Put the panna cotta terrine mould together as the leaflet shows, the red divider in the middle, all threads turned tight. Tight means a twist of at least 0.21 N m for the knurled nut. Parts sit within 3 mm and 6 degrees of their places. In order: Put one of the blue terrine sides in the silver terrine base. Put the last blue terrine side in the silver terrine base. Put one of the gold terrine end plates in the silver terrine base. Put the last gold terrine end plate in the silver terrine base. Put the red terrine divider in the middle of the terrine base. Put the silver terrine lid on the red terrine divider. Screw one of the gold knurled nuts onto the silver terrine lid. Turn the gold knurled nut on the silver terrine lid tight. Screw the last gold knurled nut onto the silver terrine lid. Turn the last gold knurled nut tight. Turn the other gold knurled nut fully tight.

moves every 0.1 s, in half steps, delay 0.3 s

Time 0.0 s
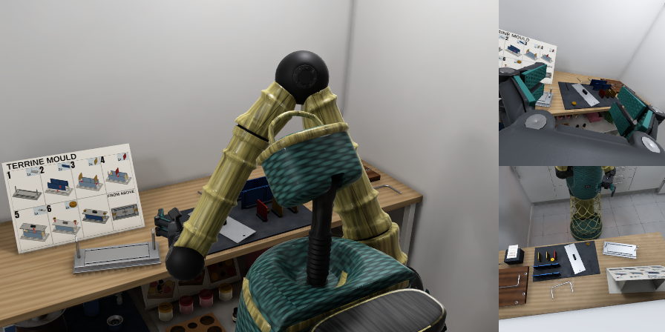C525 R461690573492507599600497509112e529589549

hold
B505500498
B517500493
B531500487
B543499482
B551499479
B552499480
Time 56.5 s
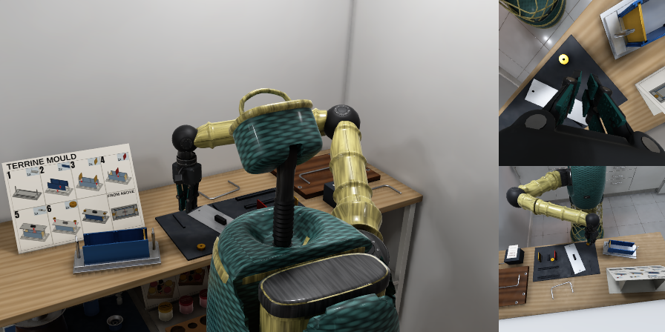C525 R456729659499600500418499557014e576659663

R592500545500560498500
R592500547500560500500
R592498547500560500500
R592498545500558498500e576510475
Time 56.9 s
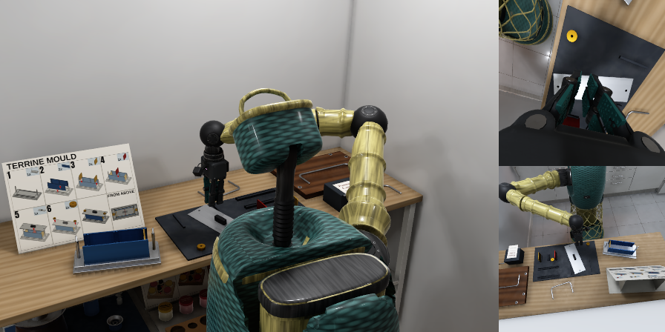C525 R476729669500600500453500588014e596659660

R590498546500558498500e572510474
R590500546500560498500e572510472
R590498546502560498500e568514473
R590500546502560498500
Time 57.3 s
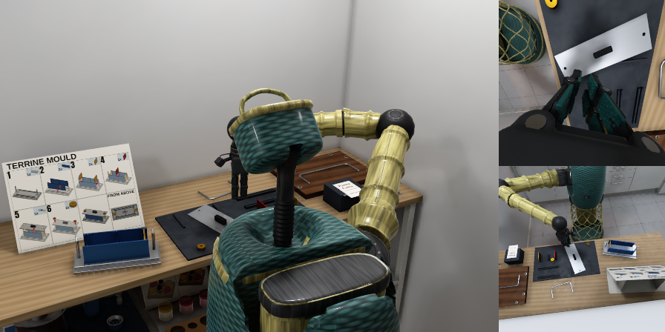C525 R497729679499600500497500600014e614660655

R590500548500560500500
R592498547500560500500
R592500545500560498500
R590504546500560498500
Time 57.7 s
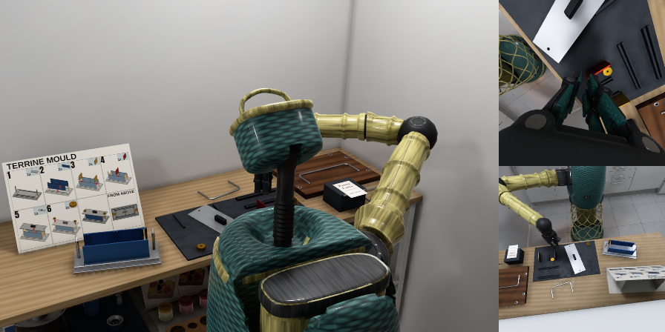C525 R518729690500600500543500590014e630663648

R574512539502550498500
R555528527502536498500
R530536516502520498500
R511534506500508500500
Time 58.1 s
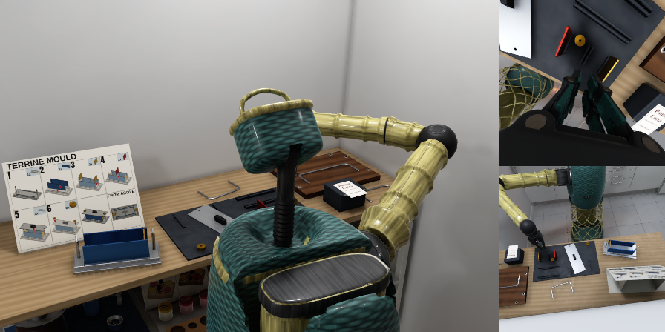C525 R538729700499600499579501561014e643667641

R500524500500502500500
R500514498e499512504
R498508498
hold
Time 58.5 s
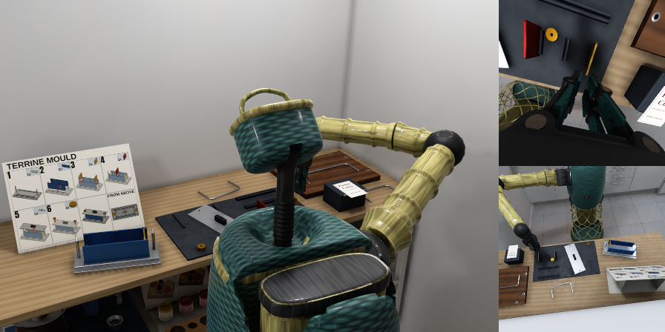C525 R547736705500600500589500546014e647670639

hold
R500500498
hold
hold
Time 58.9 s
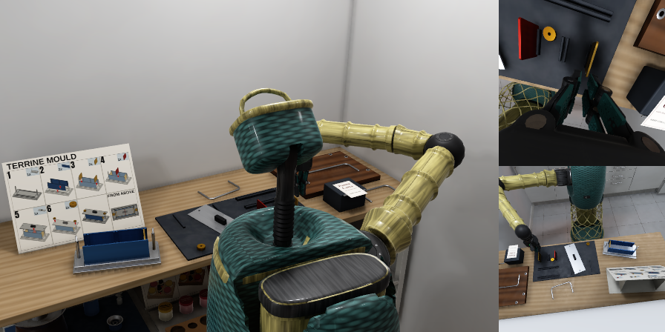C525 R547739705500600500589500546014e647672639

R498500500500500500516
R494502511
R490508527500498500500
R484520540
R486528546500498500500
R490534531502498500500
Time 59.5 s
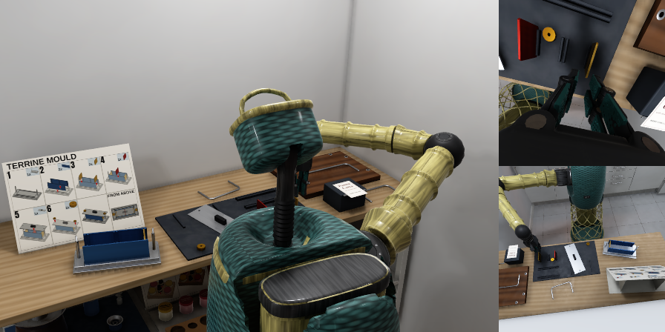C525 R546739706500600500589500546028e646672640

R496536511
R498530500
R500522498
R500514498
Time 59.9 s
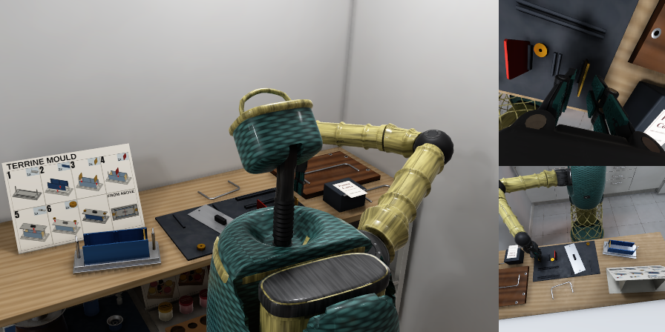C525 R544745714500600499588500547030e640672645

R498508498
hold
hold
R500500500
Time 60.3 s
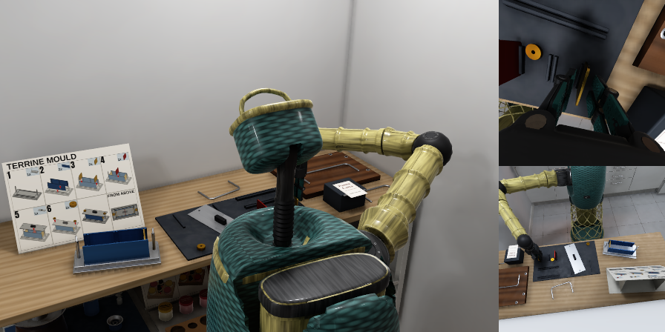C525 R544751714500600500588500547030e640673645

hold
hold
hold
R498498498500500500470
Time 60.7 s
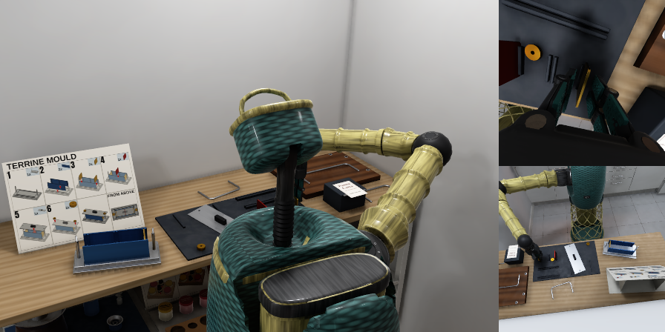C525 R544751714500600500588500547030e640674645

hold
hold
hold
hold
hold
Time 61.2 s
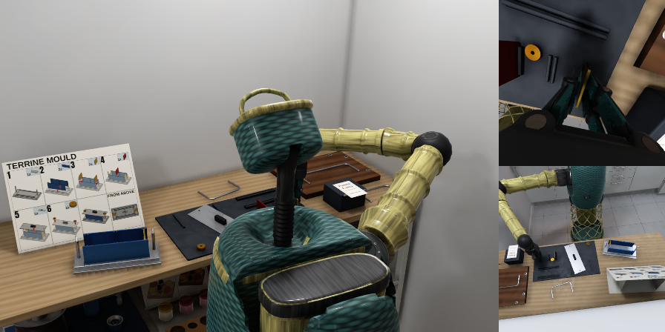C525 R544751714500600500588500547004e640674645

R500488498
R500472498
R498452498
R493434495
R479422488
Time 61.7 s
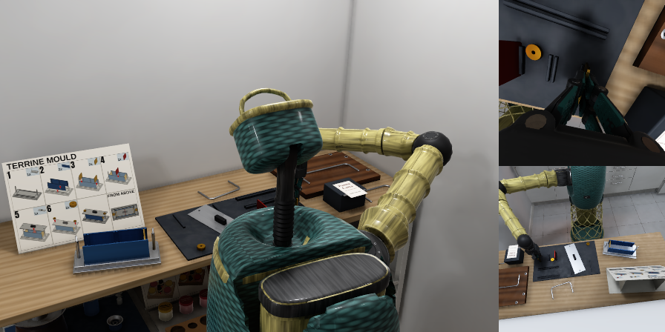C525 R544750714500600500588500547003e640673645

R461416482e482470502
R443422472500502500500
R429438465498504498500
R417454459498504498500
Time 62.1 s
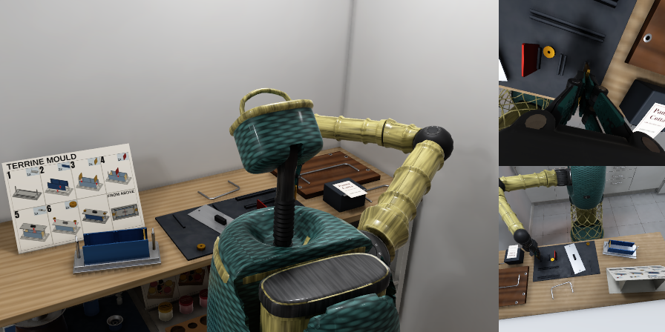C525 R541735713500600500588500547003e639668644

R410470456500504500500
R410482454500504502500
R410492452500506502500e443480521
R408498453e437482522
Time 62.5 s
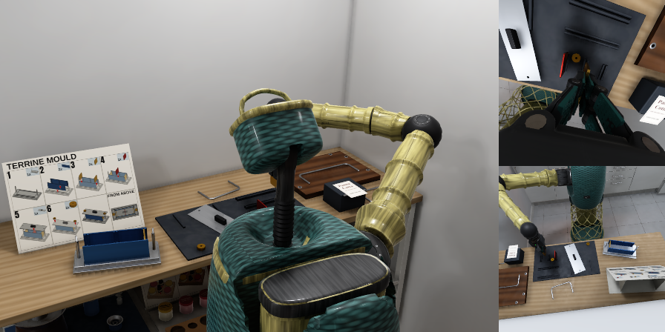C525 R524722705501600500589500545003e631660647

R406500453500504500500e433480521
R406498453498504500500
R405498451498504502500
R408500453500504502500
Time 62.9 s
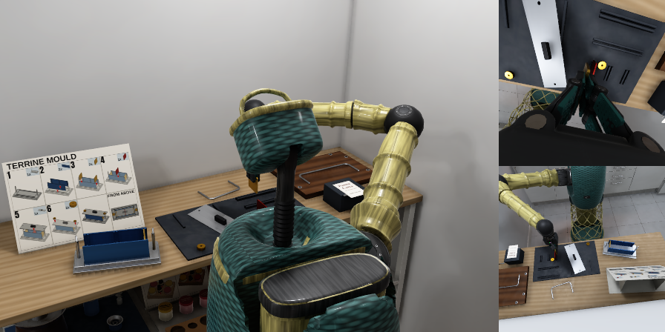C525 R504721695500600500591499542003e617655651

R408500453500506500500
R408500453
R408500453500504502500e423490511
R408500453500504502500
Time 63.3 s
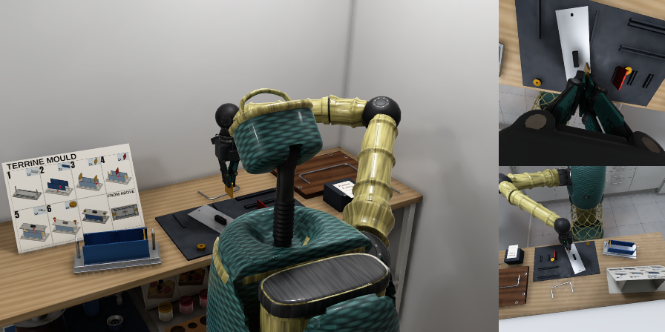C525 R483721684501600500592499539003e601649655

R408498453500504502500
R408498453500504500500
R408500453500504500500
R408500453500504502500
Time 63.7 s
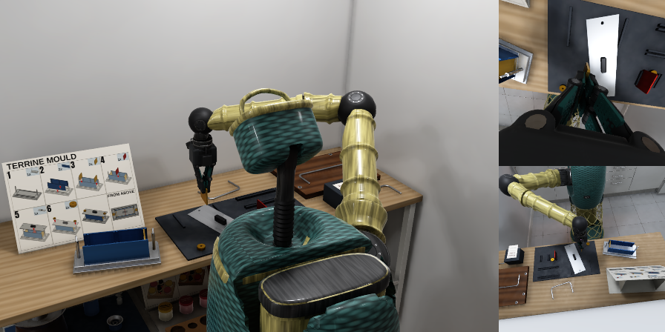C525 R463721674500600500594500535003e582646657

R408500453500506502500
R408500453e412500491
R406500453500504500500
R408500455500504502500
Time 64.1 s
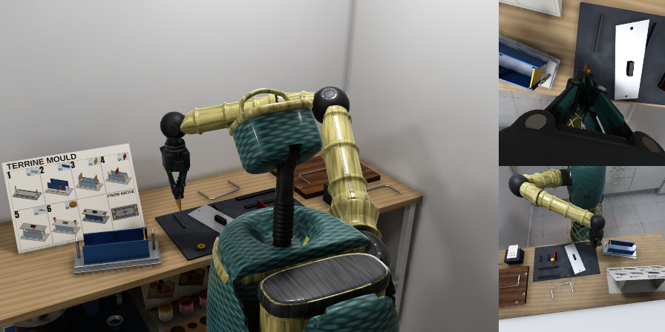C525 R442721663501600500595499532003e562643656

R408498453500504502500
R408498453500504502500
R408500453500506502500
R408502453
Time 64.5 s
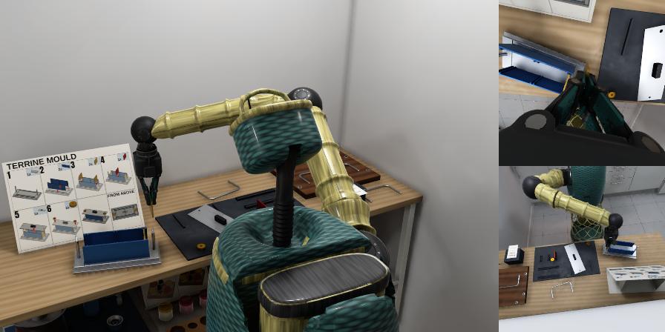C525 R421721653501600500596499529003e541642653

R408502455500504500500
R408504455500504500500
R408510453500504502500
R419514457500504502500
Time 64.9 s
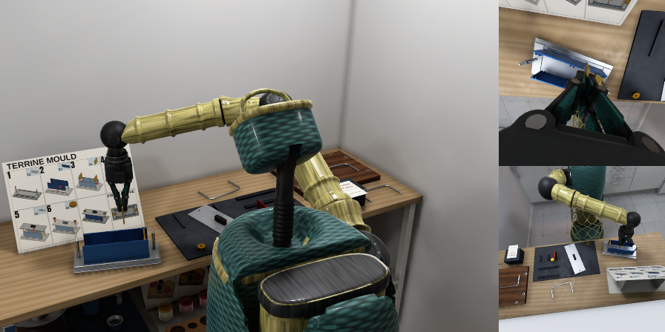C525 R400721643501600500597499526003e521643646

R435518467500504502500
R454520477
R473522488
R487520495
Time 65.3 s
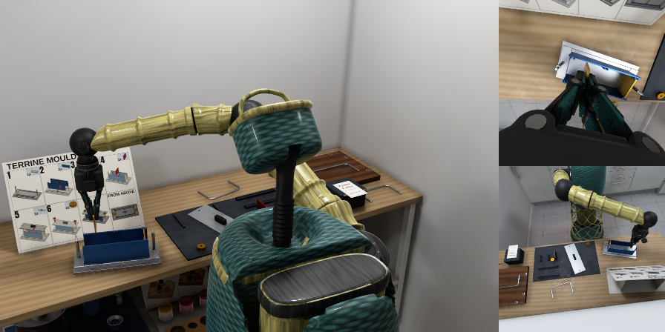C525 R381723633501600499597499522003e501648638

R495514497
R500508498
R500504498
R500502500
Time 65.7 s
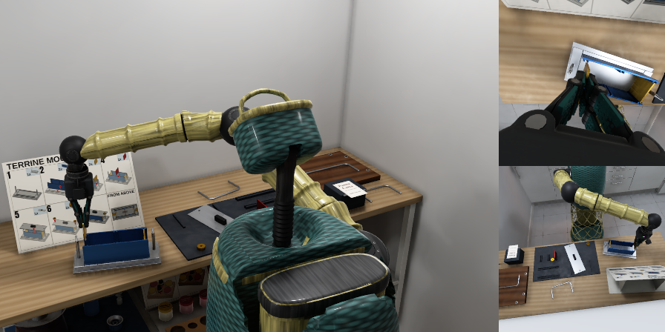C525 R376728631500600500598500522003e494651634

hold
hold
hold
hold
hold
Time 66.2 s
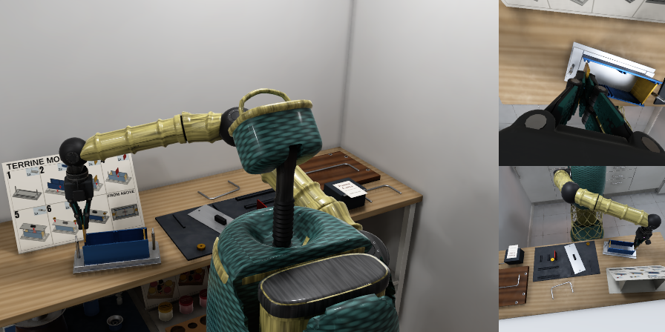C525 R375729631500600500598500522003e494652635

hold
R500500500500502500500
R500504502
R500508502502502500500
R500510502
R500508500
R500510500
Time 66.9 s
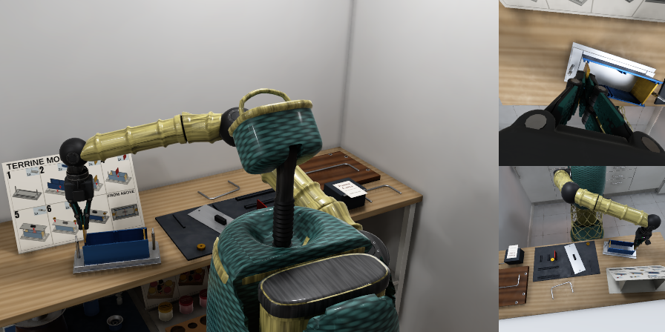C525 R375730631500600500598500521003e494652635

R500510500
R500510500
R500510500
R500510500
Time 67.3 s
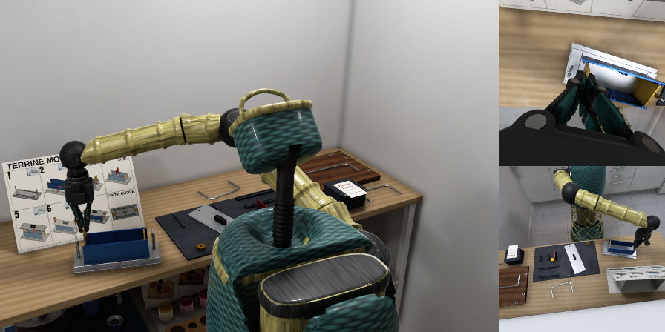C525 R375732631500600500598500520003e493653635

R500508500
R500508500
R500510500
R500510500
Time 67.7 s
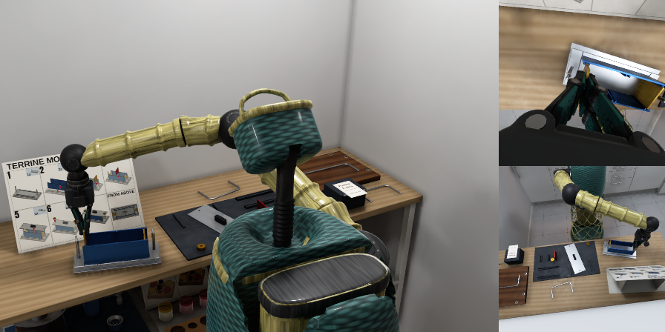C525 R375734631500600500598500520003e493654635

R500510498
R500510498
R500510500
R500510500
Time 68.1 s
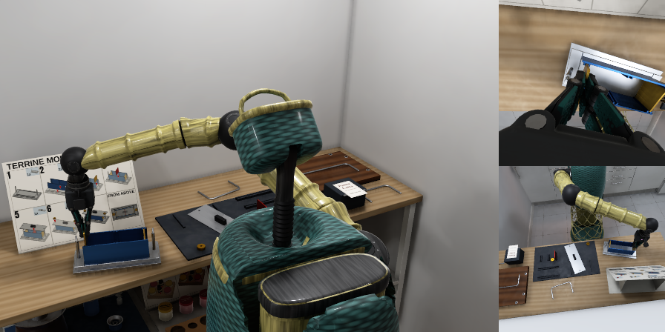C525 R375736631500600501598500520003e493655635

R500510500
R500510500
R500510500
R500510500
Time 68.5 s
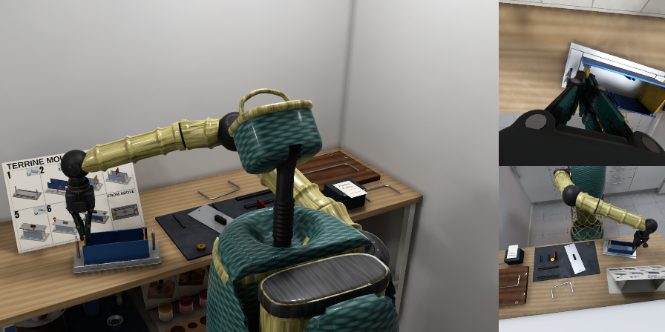C525 R375739631500600500598500520003e492656636

R500508500
R500508498
R500510498
R500510500
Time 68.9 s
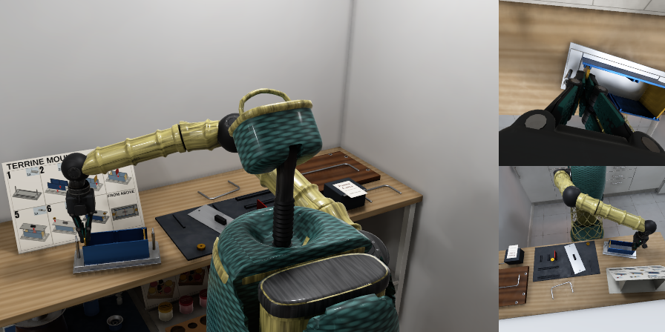C525 R375741631500600500598500520003e492657636

R500510500
R500510500
R500510500
R500510500
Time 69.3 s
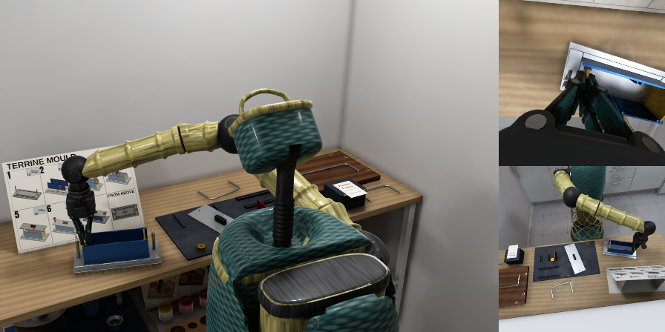C525 R375743631500600500598500520003e492658636

R500510500
R500510500
R500510500
R500510498
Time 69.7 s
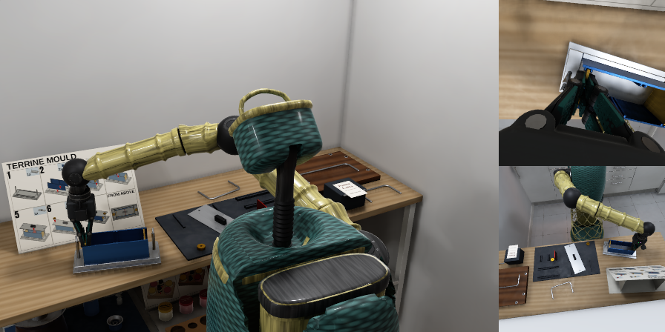C525 R375746631500600500598500520003e492659637

R500508498
hold
R500500500
hold
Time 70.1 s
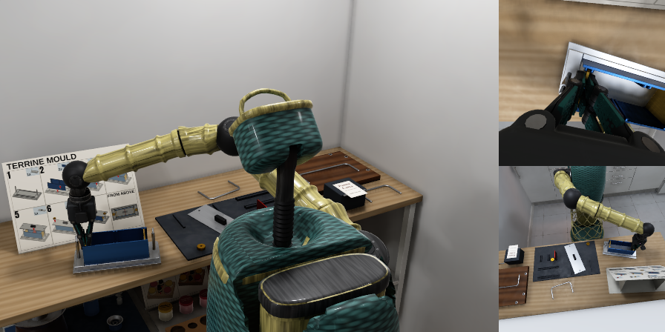C525 R375747631500600501598500520003e491660637

hold
hold
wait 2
R500500498500500500510
R500500498500500500508
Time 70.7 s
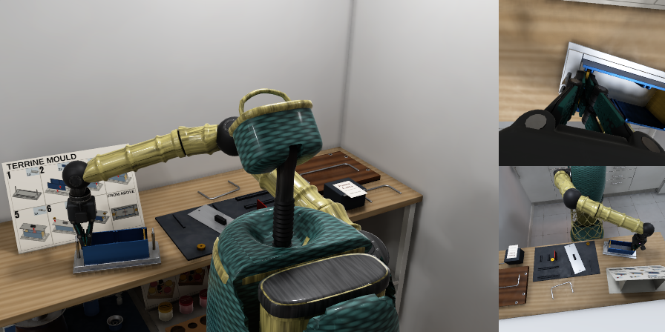C525 R375747631500600501598500520003e491660637

hold
R502500500
hold
R500484500
R500466500
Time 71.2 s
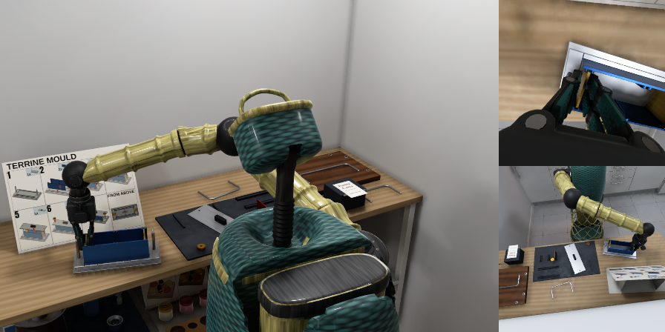C525 R375748631500600501598500520014e491660637

R511450506
R527440512500498500500
R554446523498496500500
R581462531498496500500
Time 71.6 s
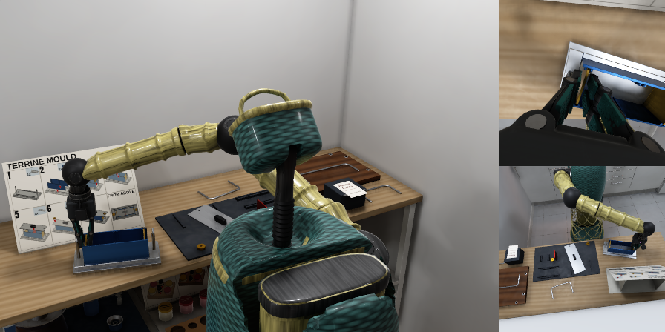C525 R375744631500600501598500520014e492659636

R595478538500496500500
R599488539500496498500
R599492539500494498500
R599496539500494498500
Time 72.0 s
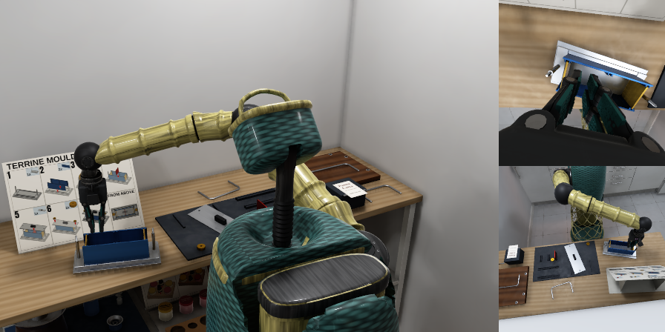C525 R387733636500600500597500522014e504651641

R599500539500496498500
R599500541498496498500
R599500541498494498500
R599500541500494500500
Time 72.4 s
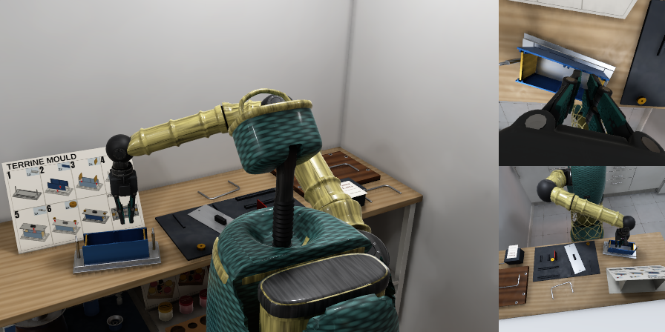C525 R409731644500600501596500526014e525646650

R599500539500494500500
R599500539500494498500
R599500539
R599500539500496498500
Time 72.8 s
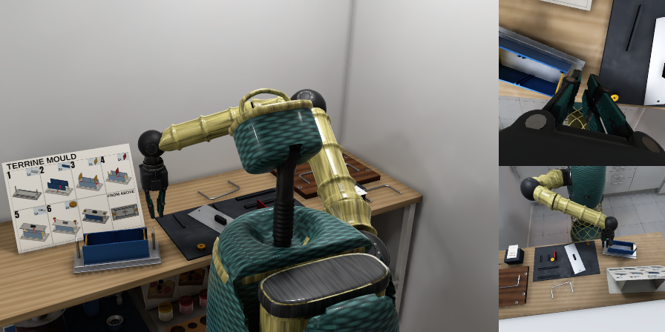C525 R431731654499600500595501530014e548644655

R599500539500494498500
R599500539500494498500e595516502
R597500540500496498500e596516497
R597500540500496498500e593516494
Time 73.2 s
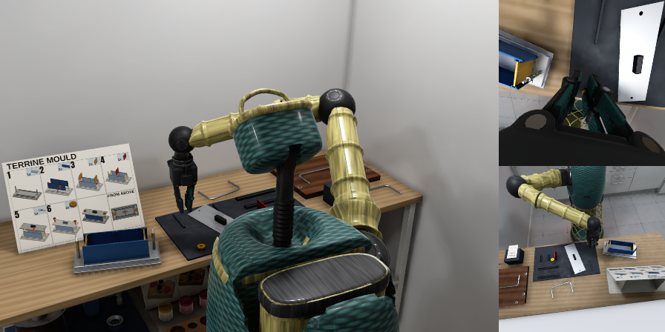C525 R453731662499600500594501534014e570645657

R597498540500494498500
R597500540500494498500
R597502540502496500500
R597502540502496500500
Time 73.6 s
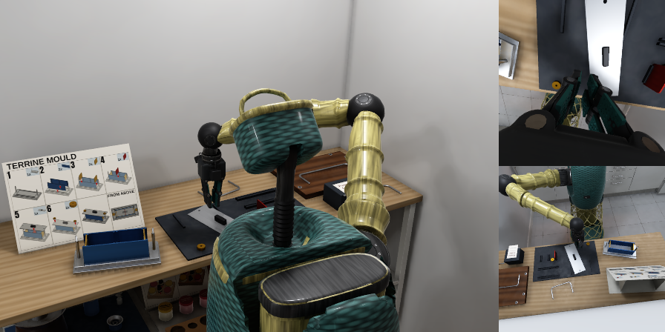C525 R475731671499600500593501537014e591648656

R599502539500494498500
R597506538500494498500e579532478
R581512533500496498500e567532481
R565516526500498498500
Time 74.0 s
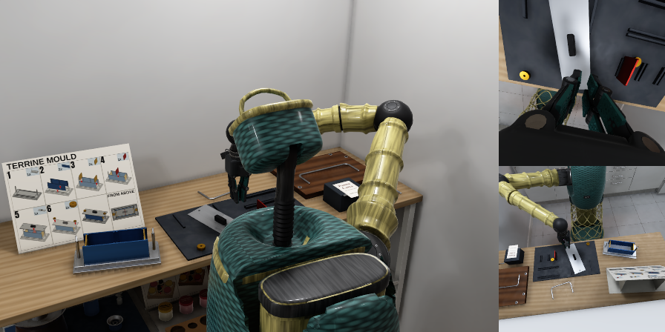C525 R497732680499600500591501541014e612652652

R541518518502498498500
R520522508
R507520503
R502514502
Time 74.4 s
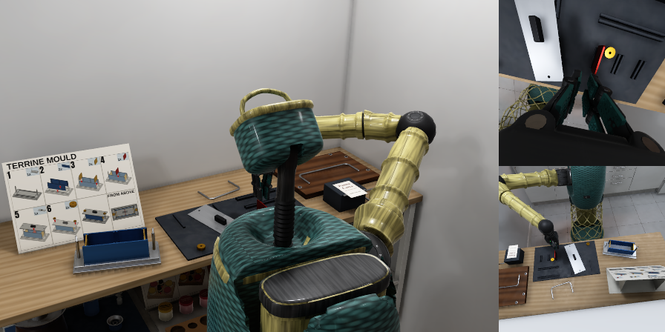C525 R515734688499600500590501544014e627659648

R500506500500500500500
R500502498
hold
hold
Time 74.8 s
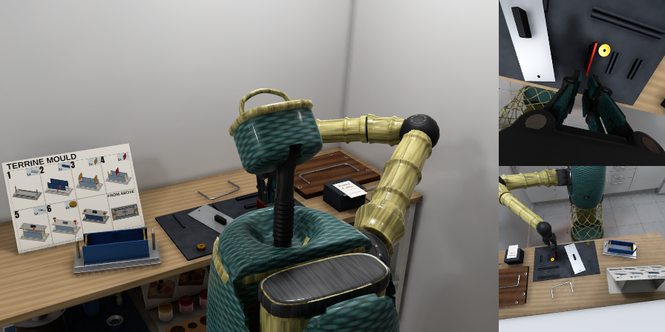C525 R518738689500600500589500545014e629661648

R498500500
hold
hold
hold
R494504511500498500516
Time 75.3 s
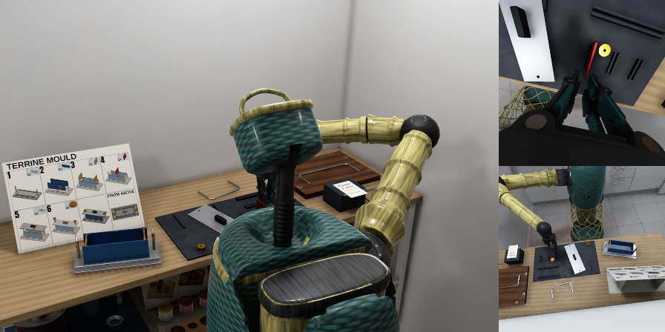C525 R518739689500600500590500545014e629661648

R490510527
R484520540500496500500
R484528547500496500500
R489536531
R494538511
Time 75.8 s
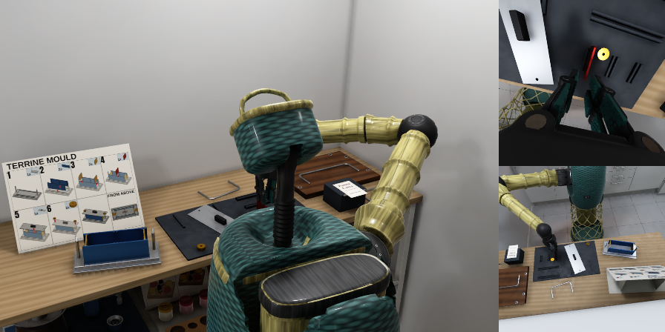C525 R517740692500600500589500545028e627661649

R498530500
R500520498
R500514498
R500508498
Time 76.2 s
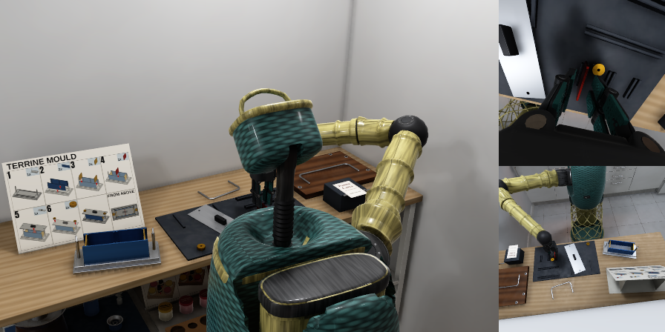C525 R515747699500600499588500547030e622664652

hold
R500502500
hold
hold
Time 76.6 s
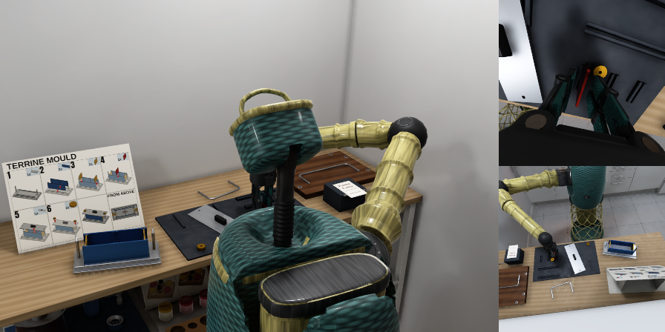C525 R515751699500600500588500547030e622665653

R498498498
hold
hold
hold
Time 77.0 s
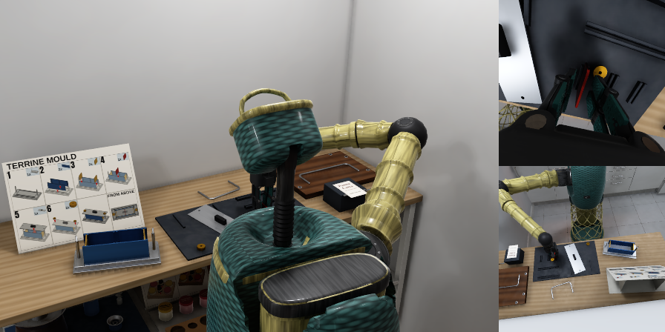C525 R515751699500600500588500547030e622665653

R500500500500498500470
hold
hold
hold
hold
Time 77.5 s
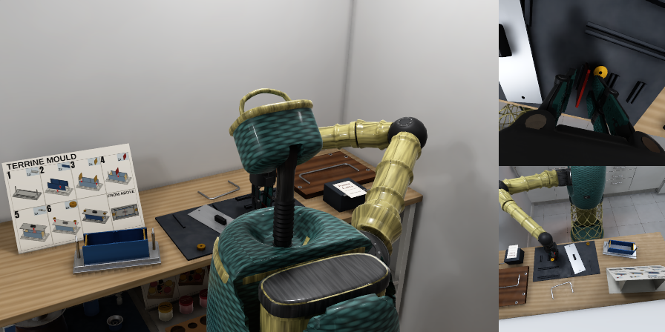C525 R515751699500600500588500548029e622665653

hold
R500490498
R500472498
R495450497e503490495
R491432496
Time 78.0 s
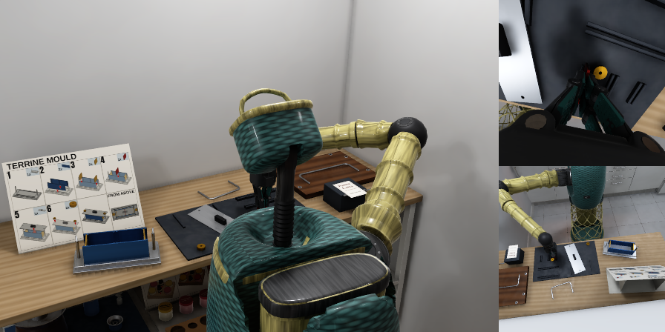C525 R515751699500600500588500548003e622665653

R479420488500502500500
R463414480500504500500
R444420469500504498500
R428436461500504498500
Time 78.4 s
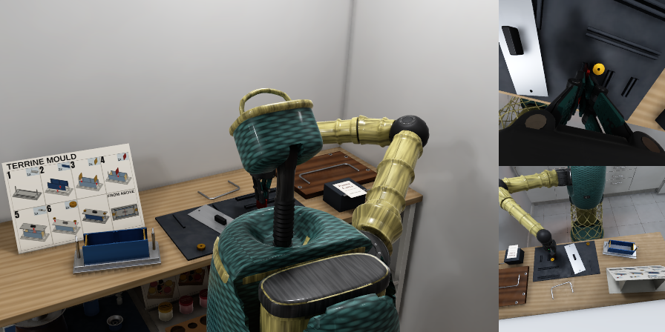C525 R514741699500600500588500548003e623662652

R416454455500506500500
R410472452500506500500
R407484451500506500500e425478515
R407492449498506500500
